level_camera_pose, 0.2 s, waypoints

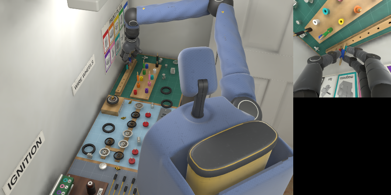R -87 1114 1613, -7 94 33, -79 15 -60, 9, tips 0 -14 177, 15 22 178, -15 12 179. Base. Camera 1249, 1 66 75, 100 -1 0
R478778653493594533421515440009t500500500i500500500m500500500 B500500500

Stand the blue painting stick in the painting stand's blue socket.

R485779659498594534413515453000t500503499m500495499
